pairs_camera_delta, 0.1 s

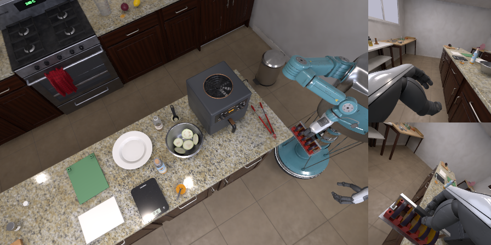R 649 60 1150, 8 42 90, -92 39 -10, 9, tips 14 35 124, 20 58 125, 4 59 125. L 775 339 1135, -54 -12 83, 62 -73 30, 46, tips 15 -16 124, 21 -77 125, 4 -78 125. Base. Camera 1418, -8 -43 -90

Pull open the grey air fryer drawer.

R: position x=+0 y=+0 z=-2 rotation rx=+0.1 ry=+0.0 rz=+0.0 grip=-9 thumb thumb_x=+0 thumb_y=+20 thumb_z=-8 index index_x=+0 index_y=-12 index_z=-4 middle middle_x=+0 middle_y=-8 middle_z=-3 | L: position x=+0 y=+1 z=+0 thumb thumb_x=+0 thumb_y=+0 thumb_z=+0 index index_x=+0 index_y=-1 index_z=+0 middle middle_x=+0 middle_y=+1 middle_z=+0 | base forward=+20 left=+23 turn_left=-4.4
